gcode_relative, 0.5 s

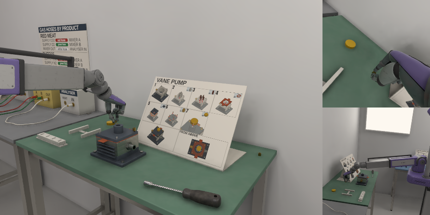R 806 312 892, 0 0 -100, 99 13 0, 0, tips 16 42 122, 16 62 122, 6 35 79, -8 29 64, -17 31 56. Base. Camera 190 -653 1235, 66 71 -25, 73 -69 -1

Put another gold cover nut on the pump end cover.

G91 G1 X-39.3 Y-39.5 Z57.8 A0.0 B0.3 C41.0 S0.0
M100 (middle) 0.8 -0.3 -3.7
